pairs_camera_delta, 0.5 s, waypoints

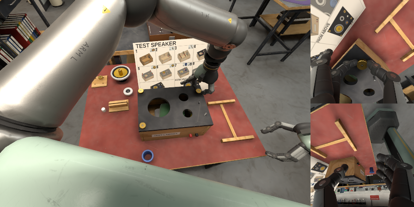R 429 146 508, -56 38 73, -12 84 -52, 70, tips 0 -45 145, 23 44 147, 0 43 147, -23 43 147. L 209 -64 643, -1 52 85, 70 61 -37, 19, tips 0 19 143, 23 -78 145, 0 -17 145, -23 -86 142. Base. Camera 1473, 0 -53 -85

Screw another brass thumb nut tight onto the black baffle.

R: position x=+0 y=+0 z=+0 grip=+1 thumb thumb_x=+0 thumb_y=+0 thumb_z=+0 index index_x=+0 index_y=+0 index_z=+0 middle middle_x=+0 middle_y=+0 middle_z=+0 ring ring_x=+0 ring_y=+1 ring_z=+0 | L: position x=-1 y=+2 z=-3 rotation rx=-0.2 ry=-0.3 rz=-0.3 grip=-15 thumb thumb_x=+0 thumb_y=-24 thumb_z=-12 index index_x=+0 index_y=+0 index_z=+0 middle middle_x=+0 middle_y=+36 middle_z=-22 ring ring_x=+0 ring_y=-2 ring_z=-2 | base forward=+0 left=+0 turn_left=+0.0
